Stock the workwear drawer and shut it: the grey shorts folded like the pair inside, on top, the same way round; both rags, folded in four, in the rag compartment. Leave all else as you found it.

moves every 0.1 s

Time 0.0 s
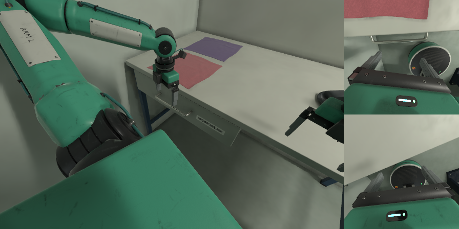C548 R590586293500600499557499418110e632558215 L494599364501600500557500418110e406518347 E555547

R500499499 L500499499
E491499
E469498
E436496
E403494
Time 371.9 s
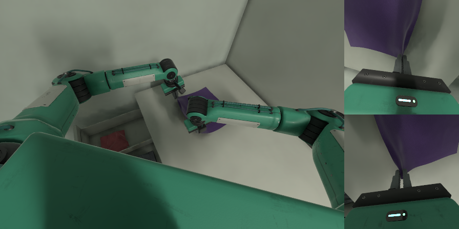C558 R530659323518598509589480540009e611596295 L504659377519598509411521459003e410597334 E514557

R472495484499500502500 L473495485499500502500
R473496485 L474495485499500502500
R474496486499500502500 L475495485499500502500
R475496486499500502500 L475495486499500502500
R476496486499500502500e483503507 L476496486499500502500
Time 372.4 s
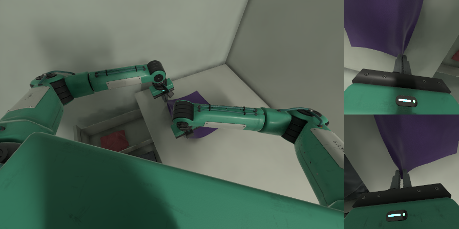C558 R516657315515599507590484541009e601600299 L490657370515599508410517459003e397594330 E514557

R477496487499500502500 L478496487499500502500
R479496488 L479497488
R482497489500500502500 L481498489499500502500
R489499492 L489498493
L497499497
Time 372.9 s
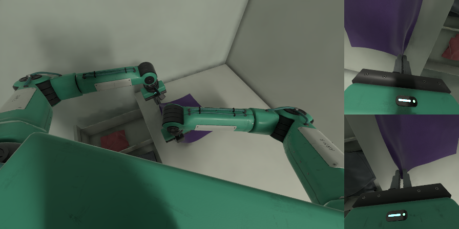C558 R507656310512599506590486541009e593602301 L481656365513599506410514459003e389591326 E514557

R501499499
hold
hold
hold
L501498498
hold
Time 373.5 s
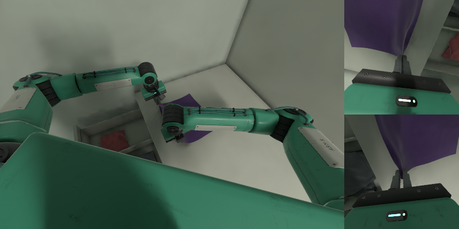C558 R507656310512599506590486541009e593602301 L481656365513599506410514459003e388591325 E514557

R502499499 L502499499
hold
hold
hold
R509494502498500502500 L508493503499500502500
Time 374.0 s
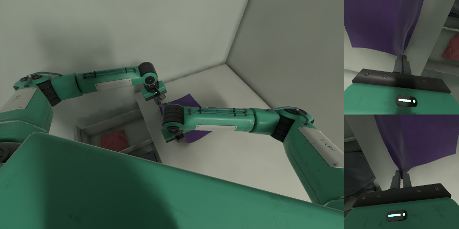C558 R507656310512599506590486541009e593602301 L481656365513599506410514459003e389591326 E514557

R517489507497500505500 L515488508497501505500
R522490509497500506500 L519487510497501507500
R521492509497500506500 L519490510497500507500
R519494508497500507500 L517493508497500507500
R517496508497500507500 L516495508497500507500
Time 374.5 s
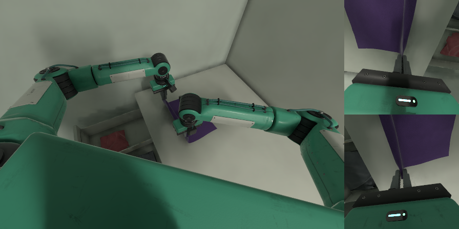C558 R517652315502600500591498541008e607599296 L490651370502600500409502459003e403590334 E514557

R517497508497500507500 L517496508498500507500
R518498508497500507500 L517498508498500507500
R518498508497501507500 L517498508498500508500
R519499509497501507500 L518498509497500508500
R521502510497500507500 L520501510497500508500
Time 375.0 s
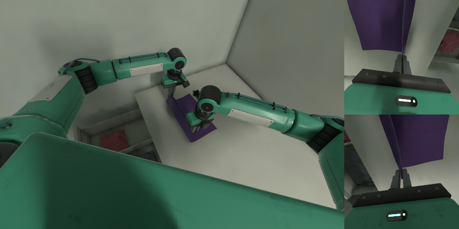C558 R526651320488599494591513540008e619599288 L499650375488599494410487459003e420589340 E514557

R522505511497500508500 L522505511497500508500
R523509511497500509500 L523509511497500508500
R524512511496500509500 L523511511497500508500
R523514511496500508500 L522513510497500508500
R520514510497500508500 L520514510498500507500
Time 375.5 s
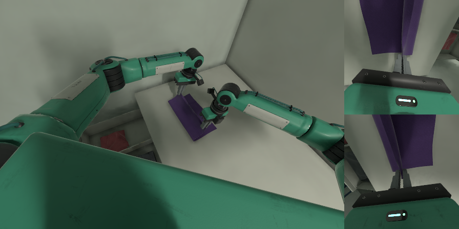C558 R538657327473595487587530539008e628600278 L511656381473596487413470461003e445589342 E514557

R518515508497500508500 L517514509498500506500
R516516507497500508500e506504490 L515515508498500506500
R513515506497500507500 L513515506499500505500
R511514505497500506500 L511514505499501504500
R508514504497500506500 L508514504499501504500
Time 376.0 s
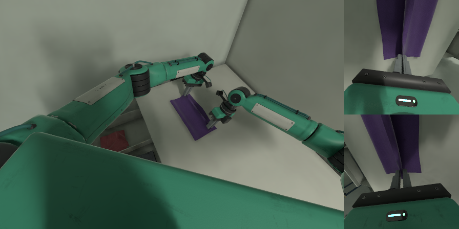C558 R547665331460590481582544537008e630603273 L519664386464592483416460463003e469590337 E514557

R506513503498500506500 L506513503499500504500
R504508501 L503507501
R501502499500501501500
L497499498
hold
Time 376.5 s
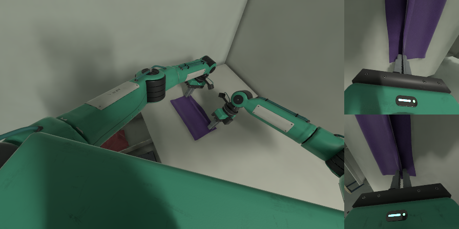C558 R548669332454587480579550535008e630605271 L521668387460590482418457463003e480590332 E514557

R499499500
hold
L497498497
L496498497
hold
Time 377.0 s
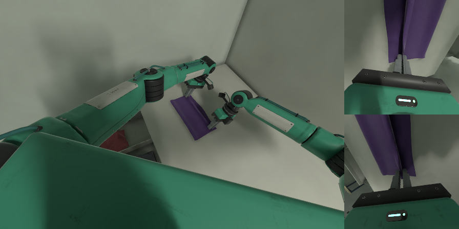C558 R549669332454587480579550535008e630605271 L521668387460590482418457463003e479591333 E514557

hold
hold
R500499499500499499504 L499498498500500500514
R499498499500499499510 L498498498500500499516
R499497500500500498500 L498497498501500499500
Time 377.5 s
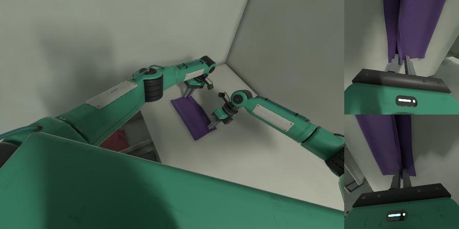C558 R548669332455587479579549536008e630605271 L521668387461590482418457463019e478591333 E514557

R499497500501500498519 L498496498501500499509
R499496499 L499495498501500498500
R500496499501500498500 L499495499501500497500
R500493500502501495500 L499494499502500495500
R499491500503500492500 L498491498503500493500e475496511
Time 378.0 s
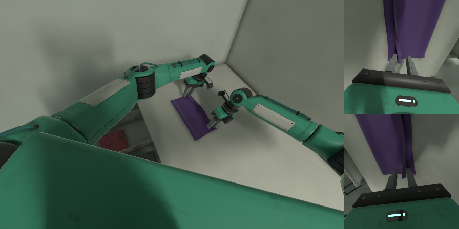C558 R549666332461590482582543537027e630603272 L521666386466593485415463462028e471591336 E514557

R497488500504500490500 L498488497503500492500
R496486500505500490500 L498486497503500491500
R496488500505500490500 L498488496504500491500
R495491501504500489495 L497491494504500491495
R490497500505500488500 L494497491504500490500
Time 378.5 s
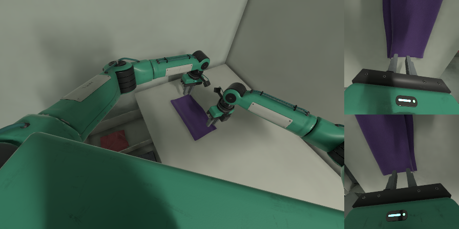C558 R547661333479597490589523540022e629599277 L520660385482598492410480460023e453589341 E514557

R485500500506500487492 L491501489504500489496
R481504498506500487500 L487504486505500488500
R479505499506500487495 L485505484505500487495
R482506498505500487500 L487505486505500488500
R487506499505500487500 L492506489504500489500
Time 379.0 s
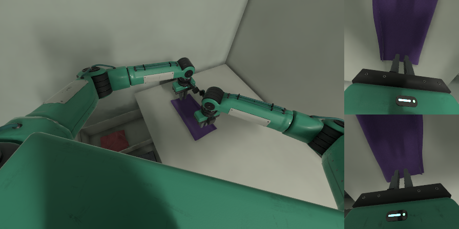C558 R538664333503600501591497541013e619599287 L515663378504600502409504459014e430595339 E514557

R494508499504500492500e485500512 L496508494502500493500
R499510499 L499510498
R501512499500500500500 L501511499
R501513499 L501512499
R500510499 L500510499
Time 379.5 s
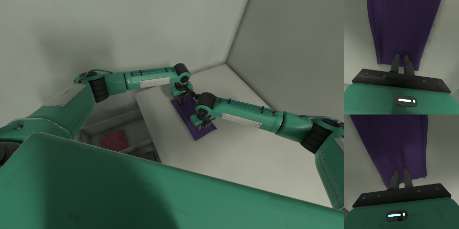C558 R537670333508600503591491541013e615601289 L514669377508600503409508459014e426598337 E514557

R499506499500500500508 L500506499501500500508
R501503499500500501500 L501503499500500501500
R503501500499500502511 L502500500499500502508
R505501501499500502500 L504500501
R506501502499500502509 L505500502499500502509
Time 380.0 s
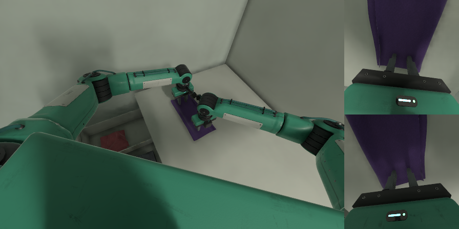C558 R539671333506600502591494541038e616601289 L515670378506600502409506459038e428599338 E514557

R506500502 L505499502
R505501501500500501508 L505500501500500501508
R505500501500500501500 L504499501
R505500501500500501508 L504499501500500501508
R505500501 L504500502
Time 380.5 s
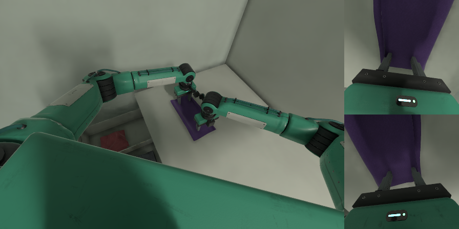C558 R541671334503600501591497541055e618601287 L518670379503600501409503459055e433598338 E514557

R505500501500500500511 L505500502500500501511
R505500502 L505499501
R505500502500500500511 L505500501500500500511
R506500502 L505499502
R506500502500500500511 L505499502500500500511
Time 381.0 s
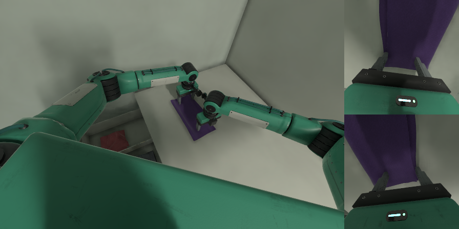C558 R544671336502600501591498541087e620601286 L521670380502600501409502459086e437598338 E514557

R507500502 L506500502
R506500502500500500500 L506499501
R504500501 L504499500500500500500
hold
hold
hold
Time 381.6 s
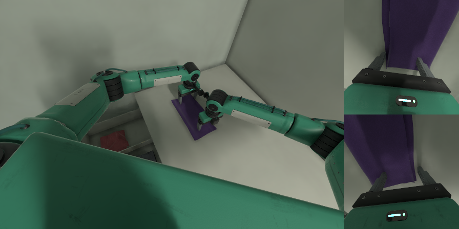C558 R546671337502600500591498541088e621600285 L523670381502600501409502459088e440598339 E514557

hold
hold
L500500501
hold
hold
hold
